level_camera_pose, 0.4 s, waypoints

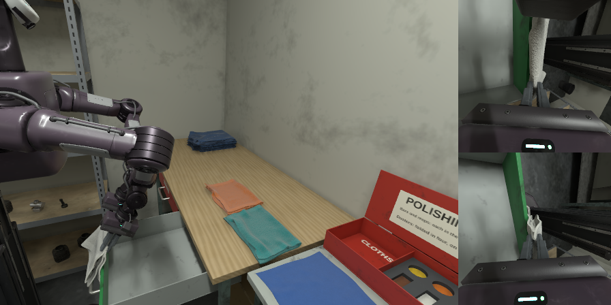R -403 596 651, -51 83 -24, -75 -56 -35, 8. L -462 595 776, -51 83 -24, -75 -56 -35, 8. Base. Camera 1441, 1 34 94, 100 -3 0
R399649413449583476425444465008 L385649444449583476425444465008 B500500500

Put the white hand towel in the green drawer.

R420672424456587480420452464004 L405672455455587480421451463005
